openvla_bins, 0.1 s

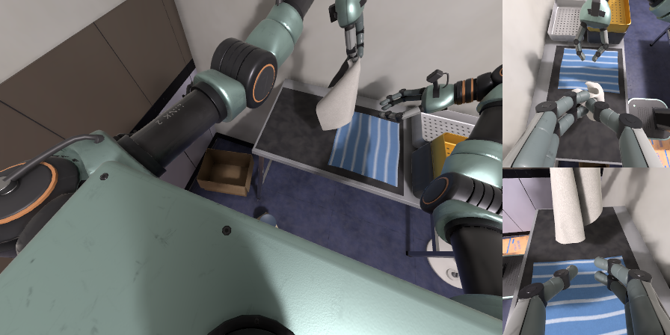R 450 -195 560, -60 0 80, 44 -84 33, 23, tips 0 -21 146, 12 20 147, -12 20 147. L 287 -313 464, 52 52 68, -35 85 -38, 0, tips 0 7 145, 12 -3 145, -12 -3 147. Base. Camera 1393, -2 -45 -89

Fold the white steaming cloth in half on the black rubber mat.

128 128 128 128 128 128 46 128 128 128 128 128 128 128 128 128 128 128 128 128 129 128 0 128 128 128 128 128 128 128 128 128 128 128 128
